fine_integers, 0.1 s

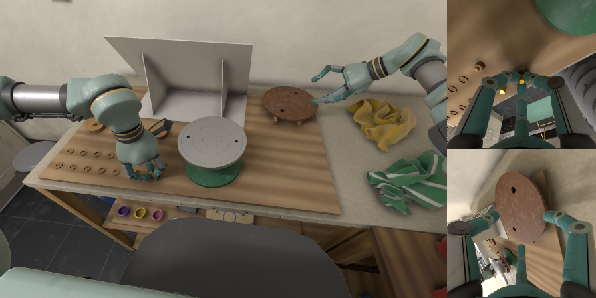R 718 -236 961, 26 63 -73, -73 -37 -58, 84, tips 0 -50 146, 43 25 146, -43 25 146. L 366 250 903, 0 0 -100, -9 -100 0, 9, tips 0 13 146, 11 -6 147, -11 -6 146. Base. Head 8 50. Camera 103 11 1357, 63 9 -77, 14 -99 0
71838,-23623,96106,-21243,10925,794,8387,0,-5032,14636,4286,2495,14604,-4326,2486,14640,36572,25009,90314,-31385,1379,76,934,0,1269,14644,1073,-607,14681,-1147,-607,14637,0,0,0,1401,8738

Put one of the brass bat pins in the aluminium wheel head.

71830,-23648,96115,-21260,10924,790,8442,0,-5051,14636,4260,2469,14607,-4360,2501,14642,36584,25024,92322,-31383,1378,68,0,0,634,14323,192,-112,14185,-303,-170,14160,2,-5,-2,1394,8737
